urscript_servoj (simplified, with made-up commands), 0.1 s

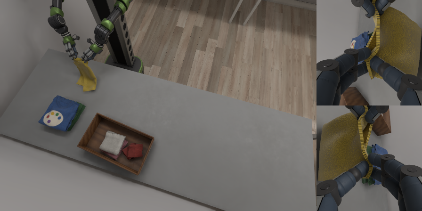R joints -23 -28 111 17 -56 -10, 400 -27 962, 77 53 -34, 41 0 91, 0, tips 0 -7 147, 12 6 147, -12 7 148. L joints -13 -30 112 22 -58 -20, 402 61 963, 78 -53 -34, -41 0 -91, 0, tips 0 7 147, 12 -6 148, -12 -6 148. Torso joints 788. Base. Camera 887 732 1835, -33 -9 -94, -28 96 1
right: servoj([-0.4004, -0.4928, 1.9437, 0.3050, -0.9727, -0.1717])
right: rq_move(255)
right: set_thumb([0.000, -0.007, 0.147])
right: set_index([0.012, 0.006, 0.147])
right: set_middle([-0.012, 0.007, 0.148])
left: servoj([-0.2329, -0.5179, 1.9608, 0.3835, -1.0197, -0.3576])
left: rq_move(255)
left: set_thumb([0.000, 0.007, 0.147])
left: set_index([0.012, -0.006, 0.148])
left: set_middle([-0.012, -0.006, 0.148])
set_torso([0.788])
set_base([0.000, 0.000, 0.0000])

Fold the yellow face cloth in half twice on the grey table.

right: servoj([-0.4348, -0.5218, 1.9165, 0.2987, -0.9085, -0.1530])
right: set_thumb([0.000, 0.008, 0.140])
right: set_index([0.012, -0.005, 0.142])
right: set_middle([-0.012, -0.006, 0.143])
left: servoj([-0.2527, -0.5508, 1.9349, 0.3897, -0.9581, -0.3630])
left: set_thumb([0.000, -0.008, 0.139])
left: set_index([0.012, 0.006, 0.142])
left: set_middle([-0.012, 0.006, 0.143])
